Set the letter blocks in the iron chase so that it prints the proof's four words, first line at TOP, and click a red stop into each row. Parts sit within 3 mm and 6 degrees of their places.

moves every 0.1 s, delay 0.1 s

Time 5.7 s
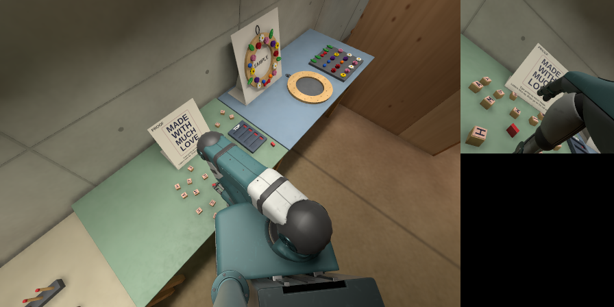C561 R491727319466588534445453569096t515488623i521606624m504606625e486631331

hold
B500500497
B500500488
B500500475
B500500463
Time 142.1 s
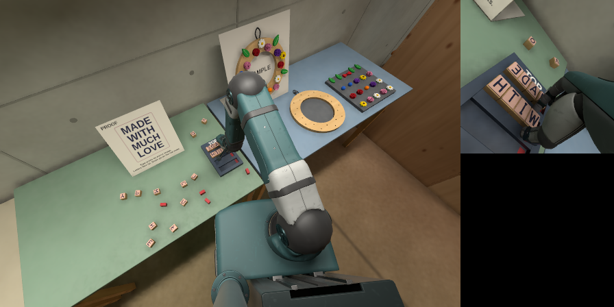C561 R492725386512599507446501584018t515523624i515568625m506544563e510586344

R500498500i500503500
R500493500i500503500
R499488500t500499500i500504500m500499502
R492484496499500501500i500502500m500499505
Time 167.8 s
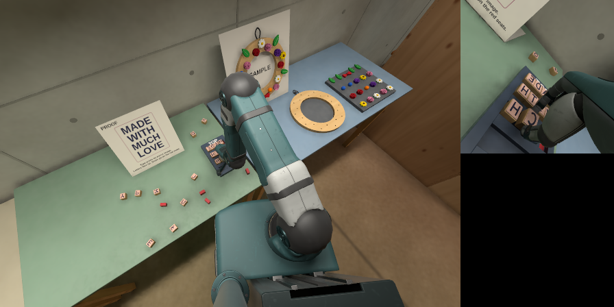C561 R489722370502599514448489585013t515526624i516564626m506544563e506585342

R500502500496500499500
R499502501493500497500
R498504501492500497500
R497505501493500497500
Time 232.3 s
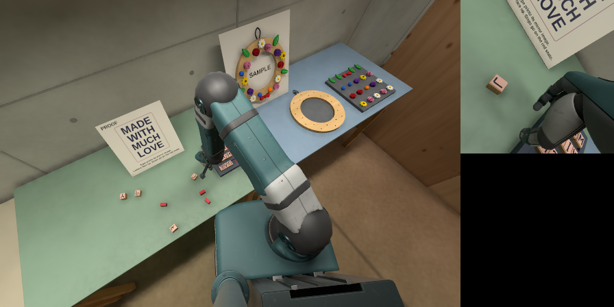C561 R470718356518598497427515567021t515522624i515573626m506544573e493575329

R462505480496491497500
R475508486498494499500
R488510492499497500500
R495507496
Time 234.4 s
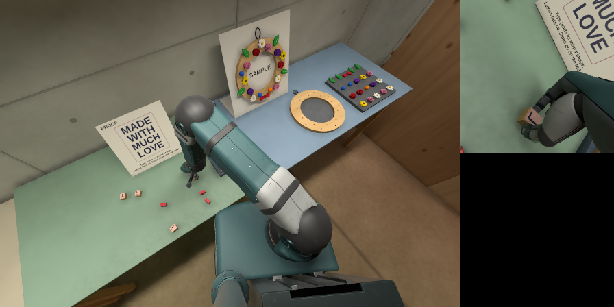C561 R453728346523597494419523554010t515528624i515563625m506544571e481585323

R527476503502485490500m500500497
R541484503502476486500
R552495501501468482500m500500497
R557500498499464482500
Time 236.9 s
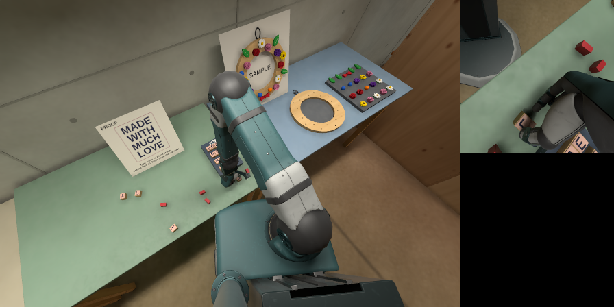C561 R507728342546580539437560451021t515522624i515571626m507544565e500580336

R500499500t500498500i500502500m500500505
R500494500500501500500
R500487500501503501500t500499500m500500502
R501482501503509502500
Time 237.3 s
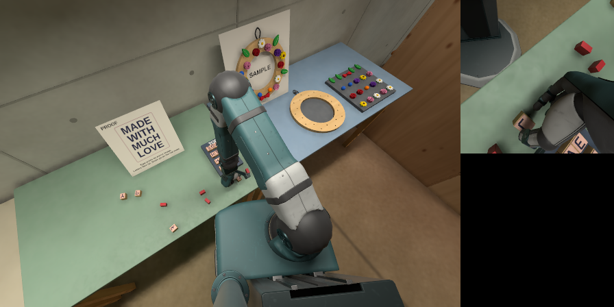C561 R507727342546580539437560452024t515520624i515574626m507543573e500579336

R501481501506517504500
R501487502508525507500
R502494503510531510500
R503498503510533512500m499500501
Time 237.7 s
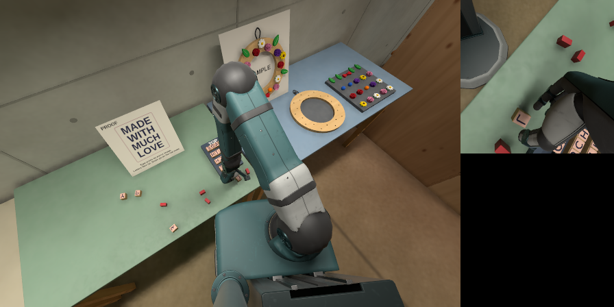C561 R507720342550580533424559473024t515519624i515574626m507543573e503572334

R503499503510533514500
R503500503509533515500
R503500502508533516500
R504500502508533518500
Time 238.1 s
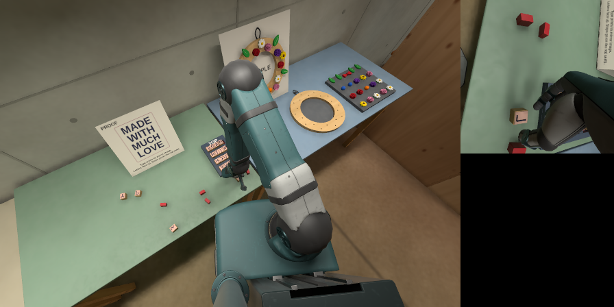C561 R508719343547586520412542523024t515519624i515574626m506543574e506573336

R505501502508532519500
R505505502507530519500
R505509501506526518500
R504509501505519514500
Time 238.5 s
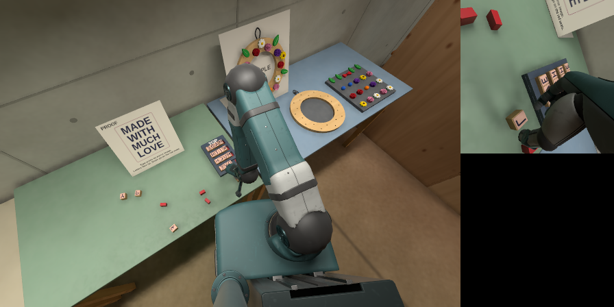C561 R509720343531594512424517562024t515519624i515574626m506543574e509580341

R503507500503512509500
R501504500501506505500
hold
hold
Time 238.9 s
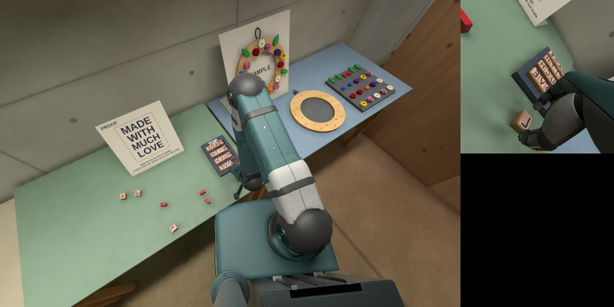C561 R510723344516598511441500581024t515519624i515574626m506543574e511588345

R501500500
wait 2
R501506501501499499500
R502511502t500505500i500494500
R501511501
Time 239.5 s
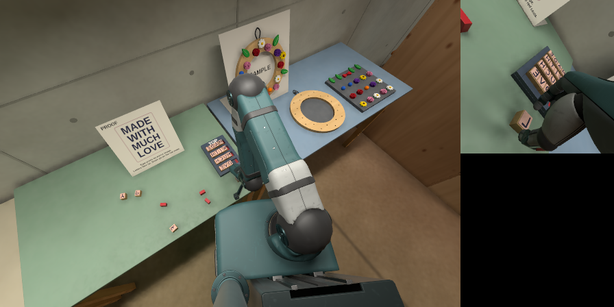C561 R510724344516598512441500580024t515519624i515574626m506543574e511589345

R500508500i500494500
R500504500t500503500i500494499
R500502500t500503501i500494500
Rt500503500i500495500
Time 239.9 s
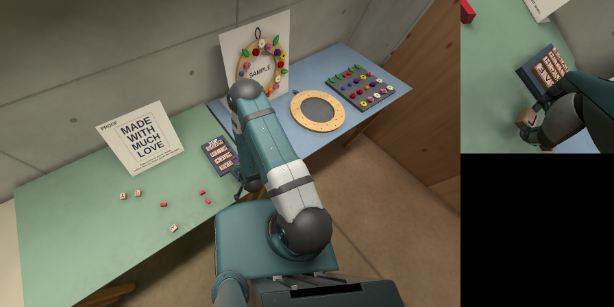C561 R511728344517598512441500580016t515524624i515568626m506543574e511593346

Rt500501500i500499500
Rt500506498i501494498m500500498
Rt501511497i502490496m501500497
R500499500t501513497i502488496
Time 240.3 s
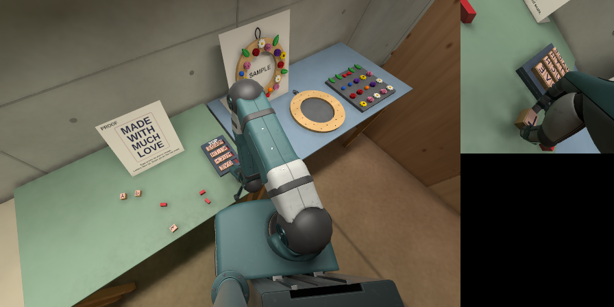C561 R510728344517598512440500580013t515526624i516565625m506543573e511593346

R500493501t501513497i501488497m500500497
R500485504501500500500m500500497
R497476514502501501500m500500497
R494471527504503502500m500500497
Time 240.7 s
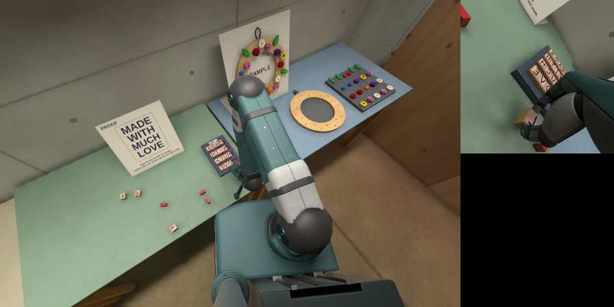C561 R510724346516598513441499580012t515526624i515564625m506543570e511590345

R492477539505504503500
R491488545506504504500m500500497
R493499537505503503500
R496505524503502502500m500500497
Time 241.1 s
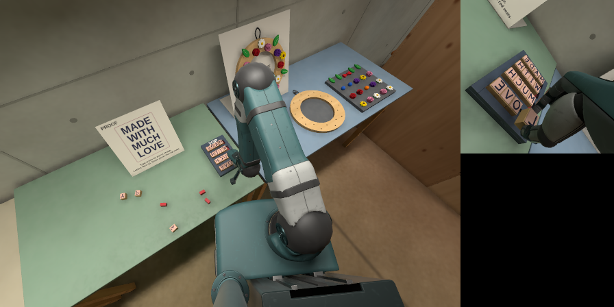C561 R506716363512597520445490583012t515526624i515564625m507544566e514579343

R498505511502501501500
hold
Rm500501499
hold
hold
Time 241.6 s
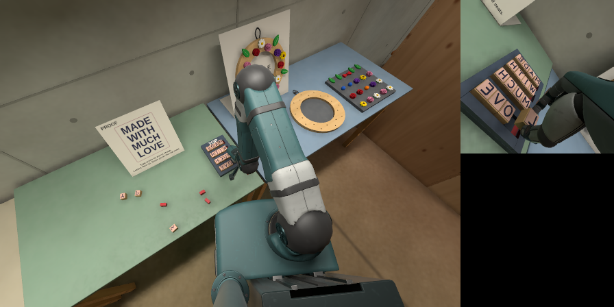C561 R506717367511597521446488583013t515526624i515564625m507544564e515582344

R501505501
R501510501
R500511501
R500508501
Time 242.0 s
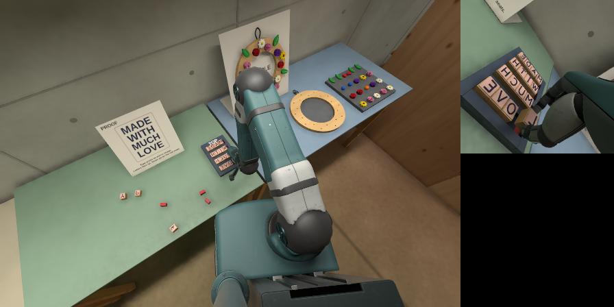C561 R506720367511597521446488584013t515526624i515564625m507544563e515584345

R500506500
R500504499
R500502499
R500502498
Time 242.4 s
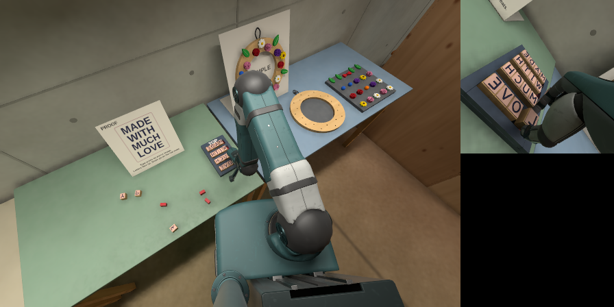C561 R506723367511597521446488584013t515526624i515564625m507544563e514587346

R500502499496500499500
R499503501492500498500
R498504502492500498500
R498504501493500498500
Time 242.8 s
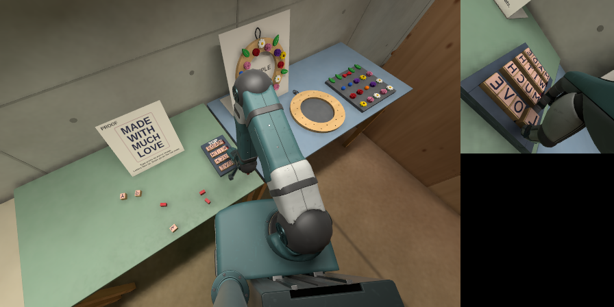C561 R505724367513598515446495584012t515527624i515565625m507544563e514586345

R497503500495500499500
R497502499
R499501499
hold
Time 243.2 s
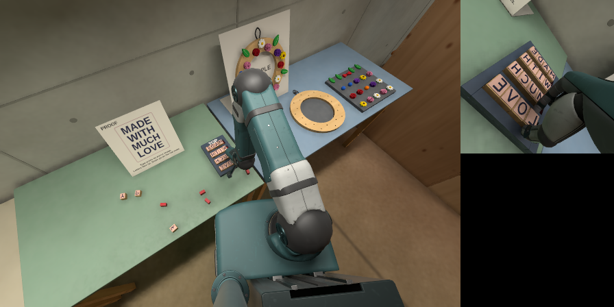C561 R504725367515598509446500584013t515527624i515565625m507544563e514585345

hold
R500500499t500506499i501493498
R500499499t500499500i500499500
Rt500498500i500502500
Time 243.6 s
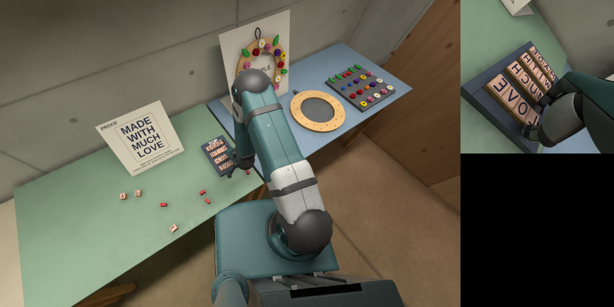C561 R504725367514599509446500584013t515527624i515565626m507544563e514585345

Rt500496500i500504500
hold
Rt500498500
R501499500i500502500m500499503
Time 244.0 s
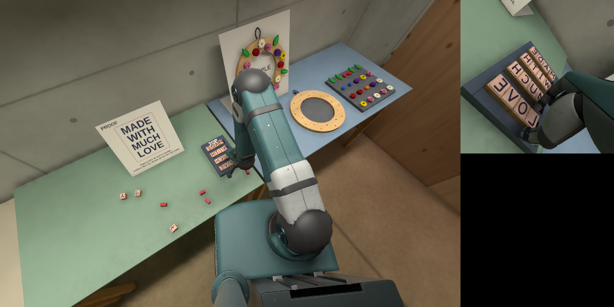C561 R504725367515599509446500584019t515523624i515569626m507544563e514585345

R501494500i500502500m500499506
R502488499t500497500i500505500m500499507
R509485495500503501500m500500506
R518485490500505501500t500497500m500500505
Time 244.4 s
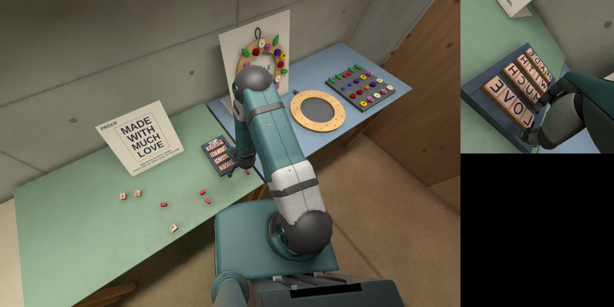C561 R505722366515598509447500585021t515522624i515573626m507543570e514582344

R530490482499508501500
R538497477499511501500
R534505478499511501500
R525511482499508501500
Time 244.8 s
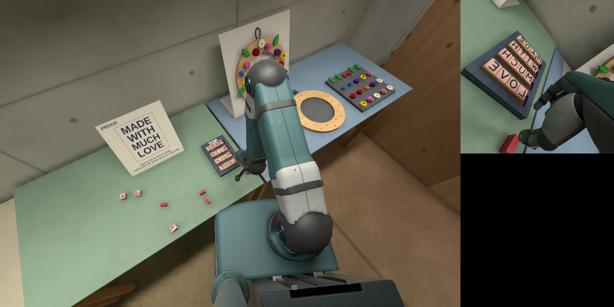C561 R518719358513599506459500591024t515520624i515574626m507543573e521579345

R515513490500505500500
R507513496500502500500
R502508499m500500501
hold
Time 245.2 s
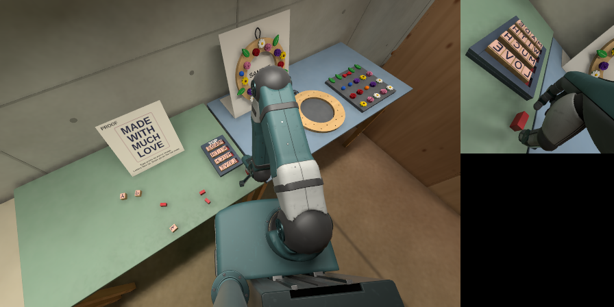C561 R523724354513599505464500593024t515519624i515574626m507543574e526585348

hold
R500505501
R500510501t500505500i500494500
R499510500
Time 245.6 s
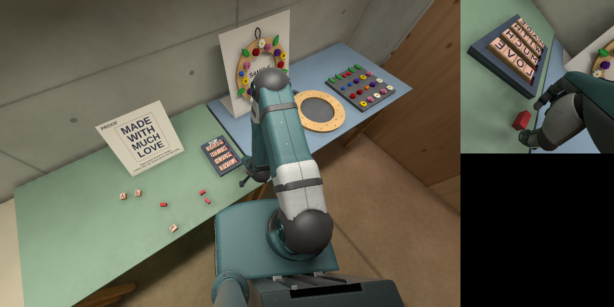C561 R523725354513599505464500593024t515519624i515574626m507543574e526587349

R499507499500499500500i500494500
R499504500t500504500i500494500
Ri500494500
R500501500t500504500i500494500
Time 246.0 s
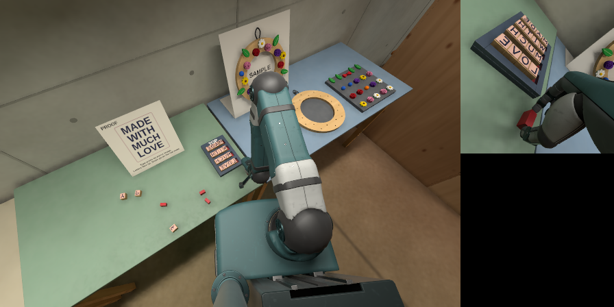C561 R523728354513599505463500593015t515525624i515567626m507543574e525591350

Rt500501500i500497499
Rt501506499i501492498m500500498
Rt501511497i502488496m500500497
R500499500t501513497i502487496m500500497
R500492501t501514497i502486496m500500497
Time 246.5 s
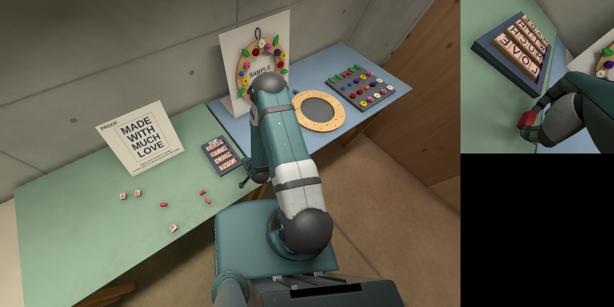C561 R523728354513599505463500593013t515526624i515564626m507543573e525591350

R498484504m500500497
R492476516501498500500m500500497
R484474529502496500500m500500497
R476483542504495500500
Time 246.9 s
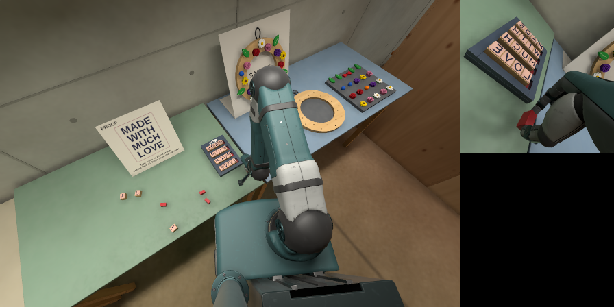C561 R521722357513599506462499593012t515526624i515564625m507543569e525583347

R470493549504494500500m500500497
R465498552504493500500
R463499552505493500500m500500497
R462500549505494501500
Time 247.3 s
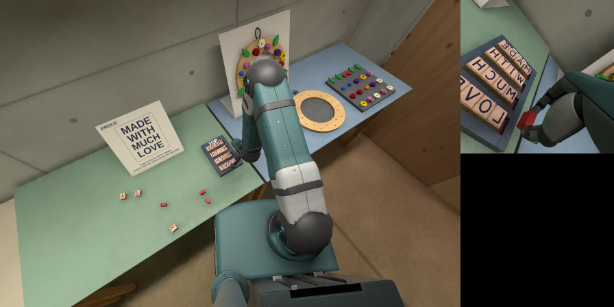C561 R509717378512598513454495589012t515526624i515564625m507543566e520578344

R463500544504495501500
R471500532503496501500m499501499
R481499520503497501500
R490500509
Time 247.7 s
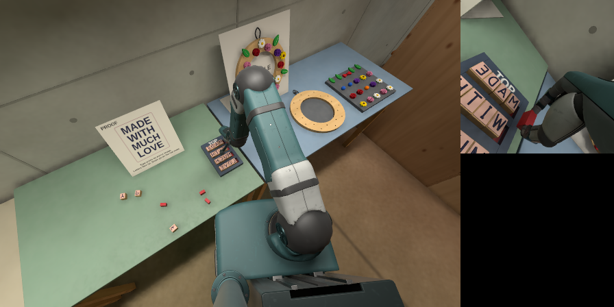C561 R494717396511598519448489584013t515526624i515564625m507544564e514583344

hold
hold
hold
R500505501498501500500
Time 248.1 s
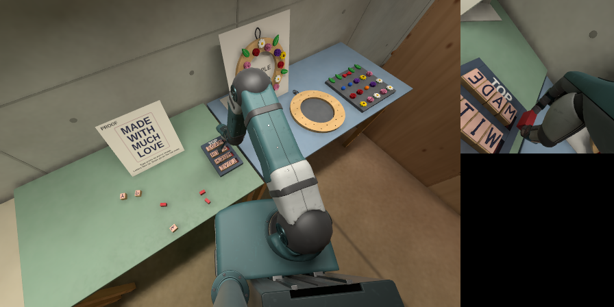C561 R492717399510597520447488584013t515526624i515564625m506544563e513584344

R500510503496502501500
R499509502497502501500
R498507499
R497504497
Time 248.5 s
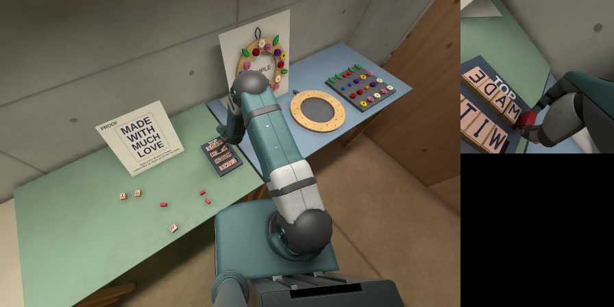C561 R491721399509598516448491585013t515526624i515564625m506544563e513586345

R497501497500500501500
R497500498
R498501499
R499503499
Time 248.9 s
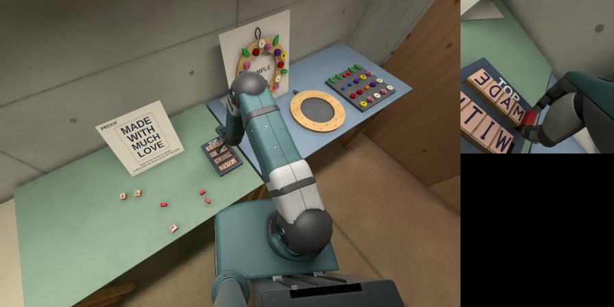C561 R490722399509598516449490585013t515526624i515564625m506544563e512587345

R499504499
R500503499
R501501498499500500500
R501501500496500498500
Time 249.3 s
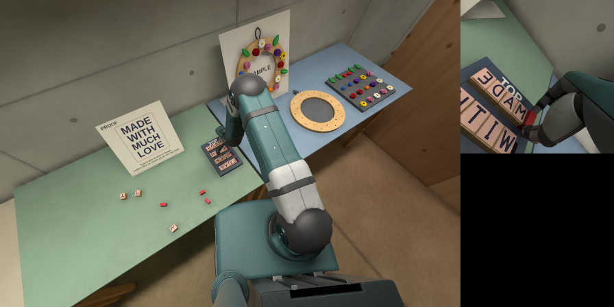C561 R490723398508598516448490585013t515526624i515564625m506544563e512588345

R500503502493500497500
R499505503492500497500
R499505502493500497500
R500503501
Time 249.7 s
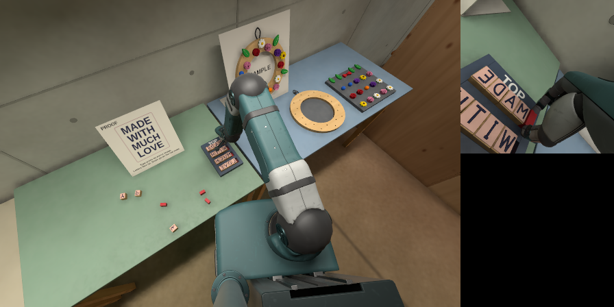C561 R490725399512599507448501586013t515526624i515564626m506544563e512588345

R500501501
hold
hold
R500500500t501507498i501493498
R501499499t500501500i500500501
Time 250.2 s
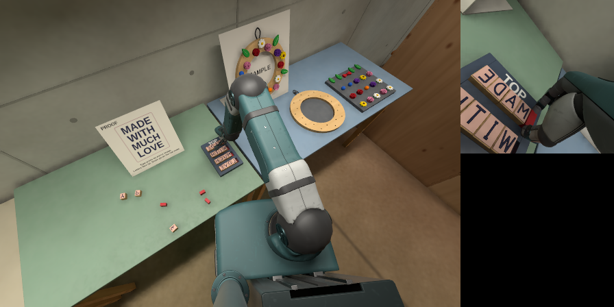C561 R490725399513599505448503585013t515526624i515564626m506544563e512589345

Rt500498500i500502500
Rt500496500i500504500
R500500500499500500500t500495500i500506499m500500502
Rt500497500m500499505
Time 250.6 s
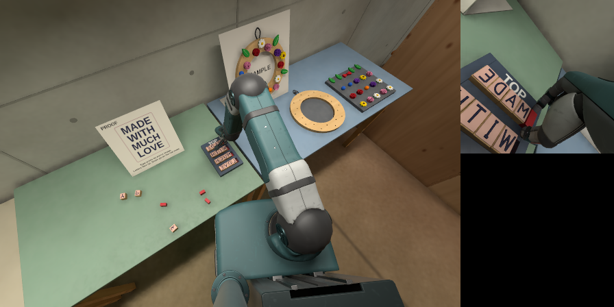C561 R490725399513599505448503585017t515523624i515568626m506544563e512589345

R500500500500500500500t501500500i500502500m500499504
Rm500499507
R500499500t500501500i500499500m500500506
R500495500
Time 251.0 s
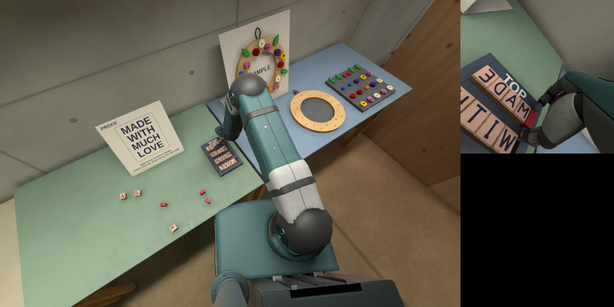C561 R490725399513599504448503585020t515522624i515571626m506543570e512589345

R500490501501500501500
R497488504508499503500m500500502
R494490507515498505500
R493496508516498505500
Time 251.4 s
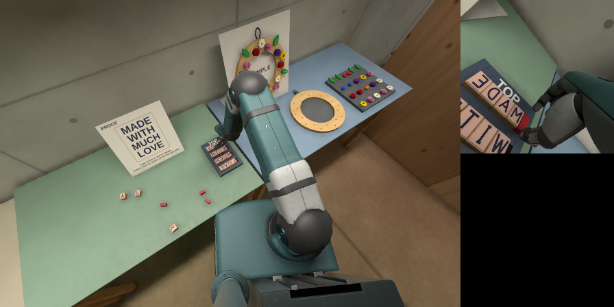C561 R489721400510599513448495585019t515522624i515571626m506543574e512586345

R495503506513499504500
R497506503m500501500
R499507501502500501500
R500508500t501500500
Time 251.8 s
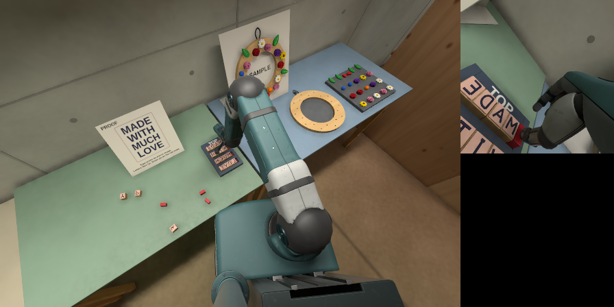C561 R487721403505596527447480582020t514522624i515571626m506543574e511590346

R500510500
R500510501
R500508501t503499501
R499503501t503499501
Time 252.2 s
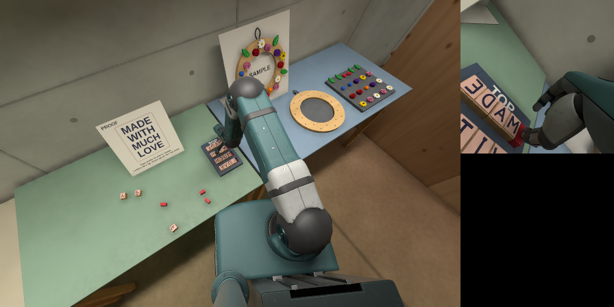C561 R487721403505596527447480582019t514524624i515571626m506544574e511591347

R500497500500500500500
R502497496496500498500
R505499492491500496500
R506501491488500495500t499500500
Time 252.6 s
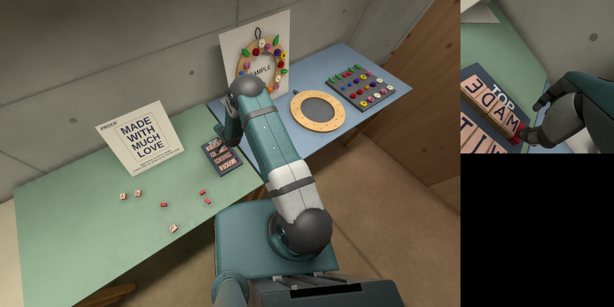C561 R488721401507597522447485583020t516522625i515571626m506544574e511589345

R506502491488500495500
R504501495492500496500
hold
R500500499
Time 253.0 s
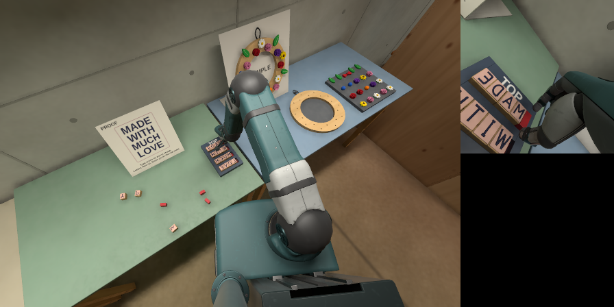C561 R490721398513599509446500584020t515522625i515571626m506544574e512586344

R500500499500500500500
R500501500
R500506500
R500510500
R500510501
